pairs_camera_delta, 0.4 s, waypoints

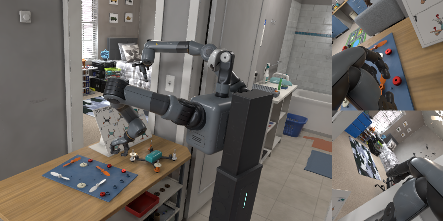R -138 -228 1746, 3 73 69, -26 -66 71, 96, tips 17 -13 122, 29 106 123, 6 107 125, -18 107 121. L -262 248 1501, -11 94 33, 97 17 -17, 12, tips 17 -26 108, 26 -66 109, 6 -43 74, -13 -40 66. Base. Camera 828, 8 -94 -32

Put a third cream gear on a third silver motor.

R: position x=+0 y=+0 z=+0 thumb thumb_x=+0 thumb_y=+0 thumb_z=+0 index index_x=+0 index_y=+0 index_z=+0 middle middle_x=+0 middle_y=+0 middle_z=+0 ring ring_x=+0 ring_y=+0 ring_z=+0 | L: position x=-147 y=+6 z=+2 rotation rx=-1.6 ry=+10.3 rz=+3.8 grip=+1 thumb thumb_x=+0 thumb_y=+0 thumb_z=+0 index index_x=-1 index_y=+0 index_z=+0 middle middle_x=+0 middle_y=+0 middle_z=+0 ring ring_x=+0 ring_y=+0 ring_z=+0 | base forward=+0 left=+0 turn_left=+0.0
